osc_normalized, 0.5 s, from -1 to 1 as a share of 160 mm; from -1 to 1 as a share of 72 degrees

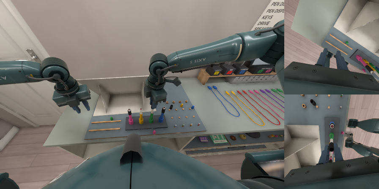R 394 -82 191, 0 0 -100, -97 -26 0, 16. L 391 247 193, 3 5 -100, 33 -94 -4, 29. Base. Head -4 46. Camera 110 -6 556, 70 -5 -71, -8 -100 0

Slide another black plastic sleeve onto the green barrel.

[0.000, -0.003, -0.126, 0.000, 0.000, 0.000, 1.00, 0.000, 0.000, 0.000, 0.000, 0.000, 0.000, 0.47, 0.000, 0.000, 0.000, 0.000, 0.000]
